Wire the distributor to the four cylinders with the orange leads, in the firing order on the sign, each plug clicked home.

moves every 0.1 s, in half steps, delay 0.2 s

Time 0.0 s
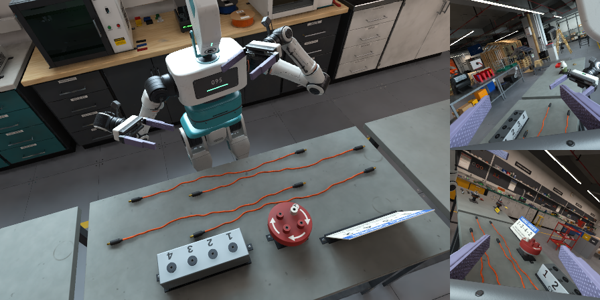C550 R430671414595507469472471409128e370730475 L499629443431507427429518568128e591684494

hold
R500494500 L500494500
R500480500e498482499 L500480500e500480500
R500464500e500464500 L500466500e500464500
R499458502e502458501 L500458500e500458500
R500464500e503462503 L500464500e499464502
R500476500e505472506 L500476500e499476502
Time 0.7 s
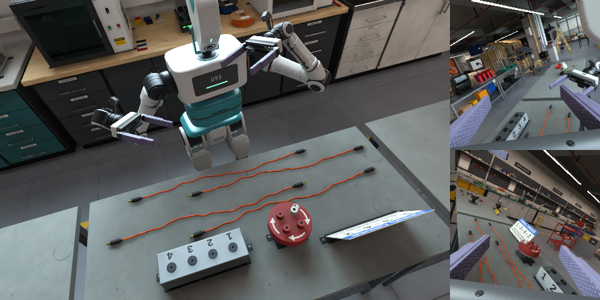C550 R430664414595507469472471409128e369723475 L499622443431507427429518568128e591677494

Le499490502
hold
hold
hold
hold
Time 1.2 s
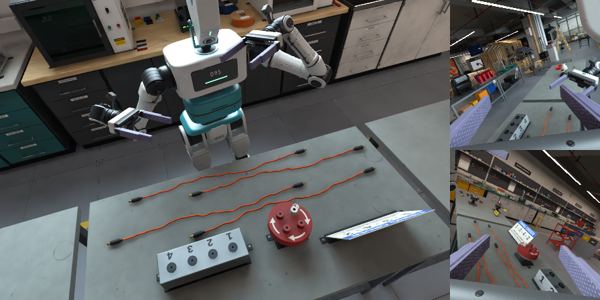C550 R430661414595507469472471408128e370720475 L499619443432507427429518568128e591674494

B500500497
B500500484
B500500468
R498500499 B500500457
L498500499 B500500459
B500500472
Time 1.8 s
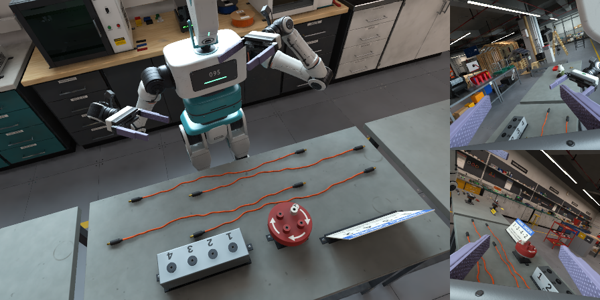C550 R425661416593507464467471410128e368720480 L496619442428507431433518572128e590674488

B503500490
B514500500
B529500502
B542500501
B545500500
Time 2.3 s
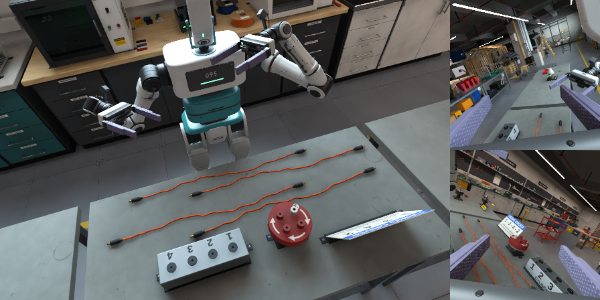C550 R417661418590507456460471413128e366720486 L489618438422507437439518577128e587674475

B539500499
L499498504 B525500499
R499498504
hold
hold
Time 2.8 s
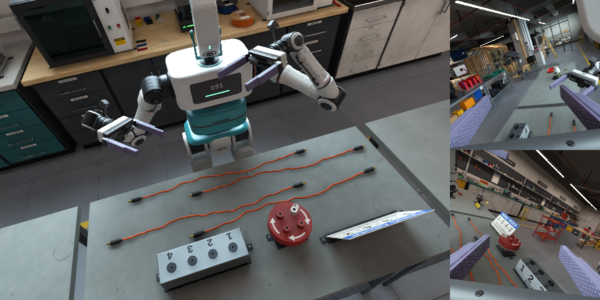C550 R423662396590507456460471413128e372720466 L496619416422507437439517577128e593674455

hold
hold
hold
hold
R507506493497496504460 L509508495500498486460
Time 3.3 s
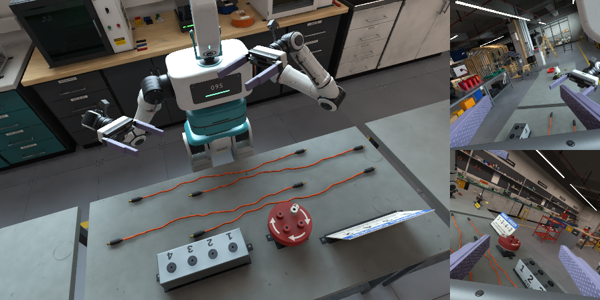C550 R423661397590507456460471413128e371720467 L495619417422507437439518577128e593674456

R515512486497494508460 L519516493501494470460
R522516479494490511460 L530524489503492458460
R527520472492488513500 L541532487502490450500
R530526467491488517460 L549536486503488446460
R532528467491488519460 L555538485505486446460
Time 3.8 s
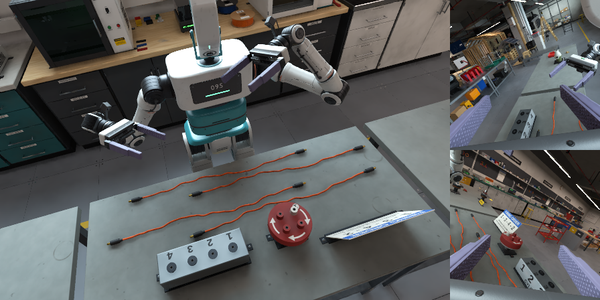C550 R426663395591510460466467412115e370719463 L499622416428522435441529575124e595665456

R532528465491488519460 L560540484507484446460
R535530463490490521462 L564542484507482446460
R535532463488492522500 L567544485507482446460e505440521
R535532461488492522500 L571546486509482447500e511434540
R537532460488492524500 L577548487509480449500e510438546
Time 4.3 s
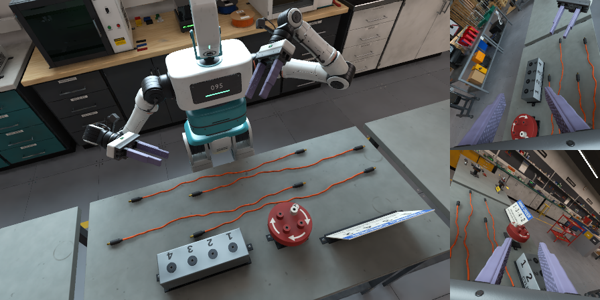C550 R435671385593523470483455413044e364713453 L515633412458556429453553570062e596648458

R537536460487494528500 L581550487511478449500e505442541
R538538458487496530500 L586552486513476449500e500446535
R536538455487498530500 L589554487512476451500e497454530
R538540456486500534500 L595560490514474454500e496462524
R538542456485502538500 L601566491516472454500e491466515
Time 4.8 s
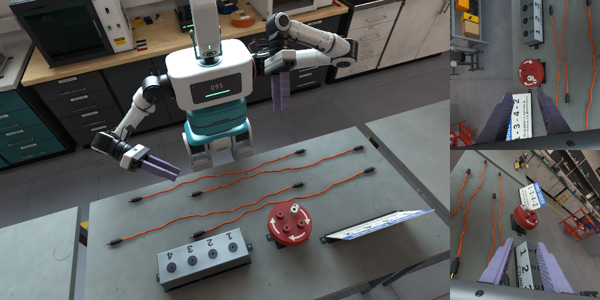C550 R445681374586543473503443418044e359703440 L536646408505573432469566568044e598632468

R534544455487504540500 L601568493518474456500e490468512
R532544457489506541500 L600570495521474461500e486466510
R531544461489508543500 L598572494522474467500e485464506
R529542462491508543500 L598572496521476471500e482468497
R524540466493510543500 L596574498522480477500e490492486
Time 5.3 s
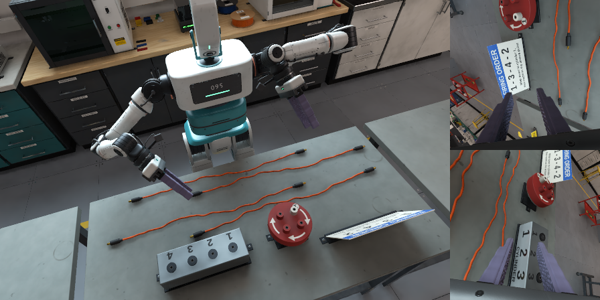C550 R455693362566567466524438425044e361691421 L564664405551571450480565573044e596622473

R519538469492512545500 L593576500525482482500e500518476
R517538474494514548500 L591578501527484484500e503530472
R514538478498514548500e585472441 L587580501528486489500
R509536481500514549500e582454445 L585582500530490493500e512546478
R505536485502516551500e583444451 L583582502531492497500
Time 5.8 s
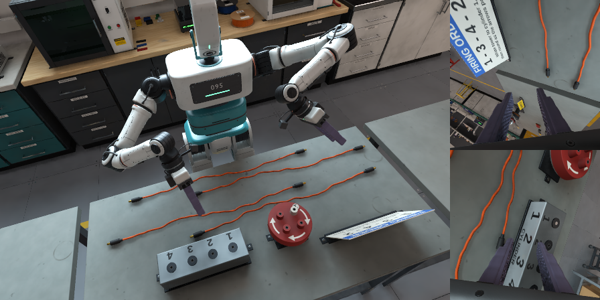C550 R462706352523586455543450425044e386685399 L593686405574565481477550584044e595624468

R502536490503516551500e584444459 L580582505531494499500
R497534493506516550500e582446469 L574580504530498501500
R492536497508516548500e587448478 L572582504532504505500e508546487
R490536498510516548500e592450485 L570582504531506507500e514558492
R488536500511514544500e586460494 L560574506529506509500e513560496
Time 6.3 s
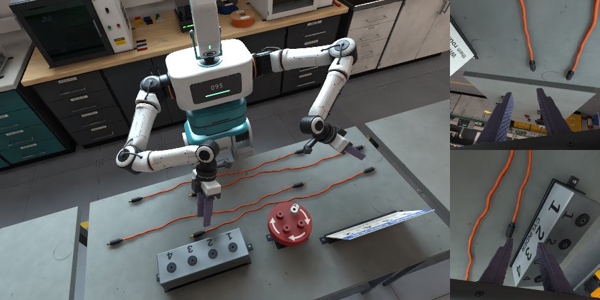C550 R462714349478588458550472418044e405673390 L613706406576565503473527592044e596632464

R486534500510512538500e575474501 L546562506523508510500e509548495
R486528500506508525500e548486504 L532546505515506507500
R488522500504504513500e526496502 L520532503508504503500
R492516499503502505500e508498501 L510518502
R496514499e502496500 L504510499e503514505
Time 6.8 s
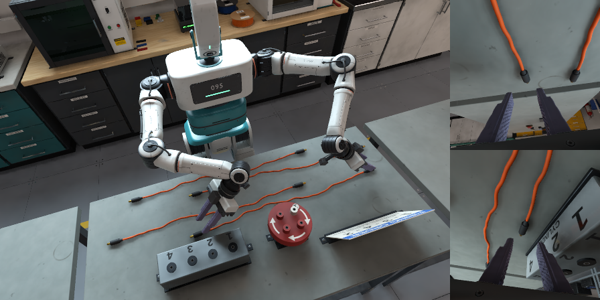C550 R459724348442575470544498410044e426664388 L629724408572568516477502597044e598645462

L502506500
hold
hold
hold
hold
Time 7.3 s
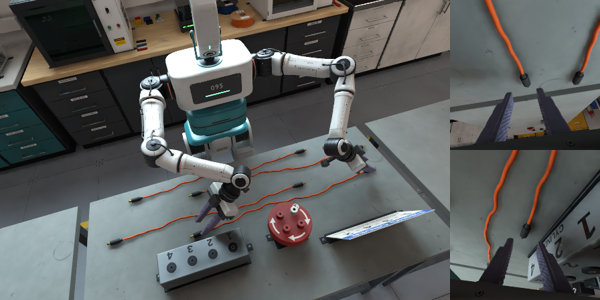C550 R458726348440574471544500410044e427663388 L630727408572568516478500597044e599648462

R494514497e498498500 L506512503502502500500
R489528494e496494499 L511526506
R485536491e496494499 L515534507e505524507
R485538491e496496499 L515536507e507532507
R489532494e498502500 L513532506e506524503
R492524497 L511524504
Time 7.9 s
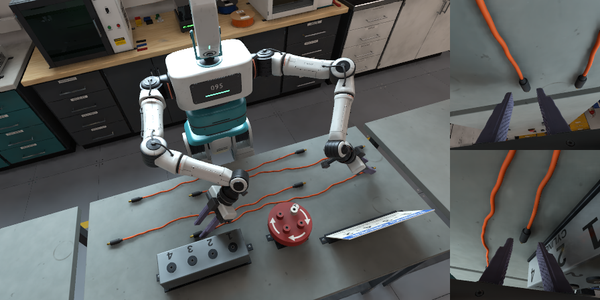C550 R455732347440574471544500410044e427662388 L633732409572568516478500598044e600652463

R494516497 L508514501
R494510497 L504510501
R498506500
R500502500
hold
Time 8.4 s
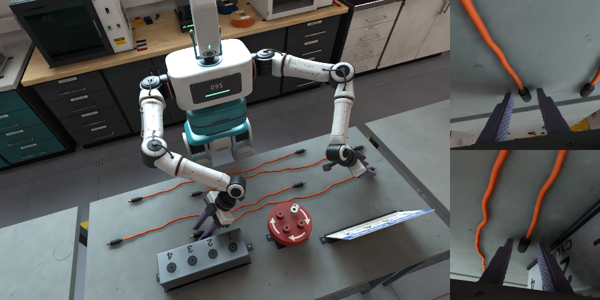C550 R453737346440575471544500410044e426664388 L635737410572568516478500598044e600654463

R500500500498500500460 L500500500500500500460
R500500500498500500460 L500500500500500500460
R500500500500500500460 L500500500500500500460
R500500500500500500471
L500500500500500500464
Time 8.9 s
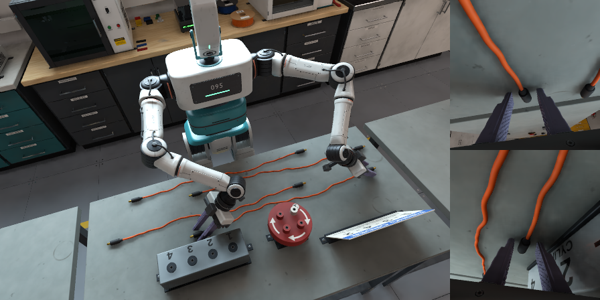C550 R453738346440574470544499410029e426664388 L635737410572568516479500598044e600655463

hold
hold
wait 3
R498478500498502498500e494478497 L498474502498498502500
R496456499495506493500e489452494 L493446503496494501500
R490440500490516486500e477436494 L481436505489484504500e505484509
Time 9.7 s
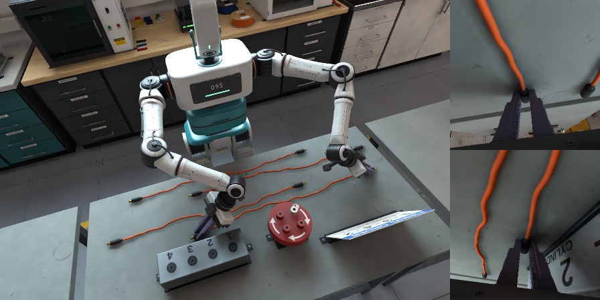C550 R453738346440574470544499410016e426664388 L635737410572568516479500598016e600655463

R484438499487524482500e462442498 L470440507485476506500e506478515
R482438499486526477500e447452499 L462446508481474505500
R480440497486526477500 L457452505479474505500
R478442496486524477500 L455462504479474505500
R479444494486524477500 L453466502479476507500
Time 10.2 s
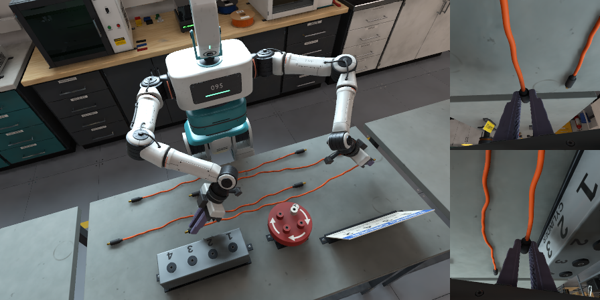C550 R450723346446579471528485405016e418649387 L629722411566573518463510593016e602648467

R481448493484524477500 L452468498479476507500
R481450493484524477500 L450470496479476507500
R479452490484524477500 L448474493479478507500
R480454488486524477500 L447474489477480506500
R482456489486524475500 L445474487477480506500
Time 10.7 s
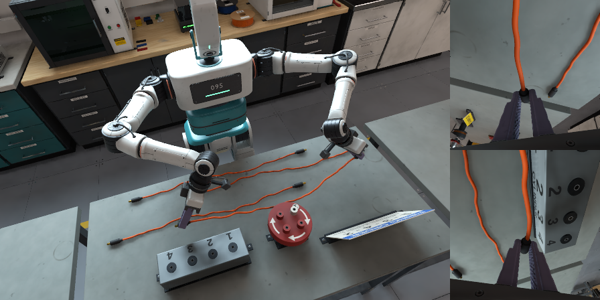C550 R444706344460586470497466406016e399641390 L614712411557581516440527576016e602645469

R484456487484524475500 L444476482477480506500
R484460485482522477500 L443478480476480508500
R485462483484522477500 L441480476474480508500e493486491
R485464483484522475500 L442480472472482507500
R487466482482522473500 L441478468474482508500
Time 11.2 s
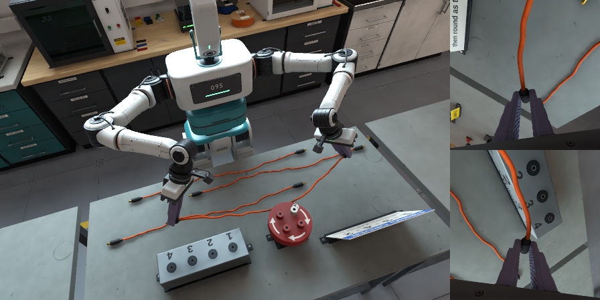C550 R440695341472589464471457415016e389639393 L600706407550586508427537558016e601643468

R487470480482520475500 L439480463474482510500
R490474478484520475500 L438482461472484509500
R490476476484520473500 L436482457472486509500
R492478474484520473500 L435480451470486511500
R492484474484520473500 L434482444470486511500
